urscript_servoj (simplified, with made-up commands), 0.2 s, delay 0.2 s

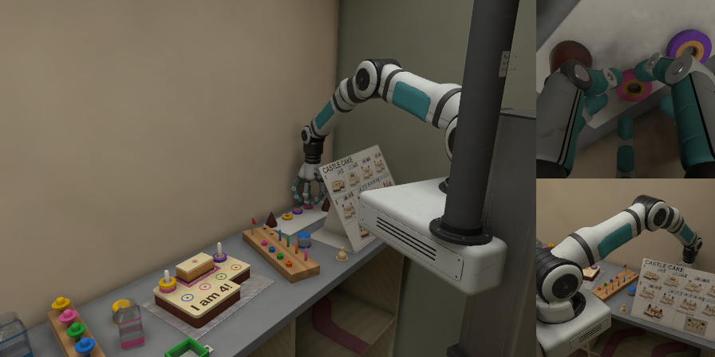R joints 1 68 59 0 52 -21, 751 -15 905, 1 0 -100, 94 34 1, 54, tips 0 -18 147, 25 -8 147, 25 35 146, -25 35 147, -25 -8 147. Torso joints 809. Camera -439 674 1441, 87 -37 -31, -40 -92 -1
servoj([0.0239, 1.1886, 1.0334, 0.0054, 0.9117, -0.3708])
rq_move(169)
set_thumb([0.000, -0.018, 0.147])
set_index([0.025, -0.008, 0.147])
set_middle([0.025, 0.035, 0.146])
set_ring([-0.025, 0.035, 0.147])
set_little([-0.025, -0.008, 0.147])
set_torso([0.809])

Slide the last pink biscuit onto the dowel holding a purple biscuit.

servoj([0.0238, 1.2304, 1.0158, 0.0055, 0.8878, -0.3711])
set_middle([0.025, 0.034, 0.146])
set_ring([-0.026, 0.035, 0.147])
set_little([-0.025, -0.008, 0.146])
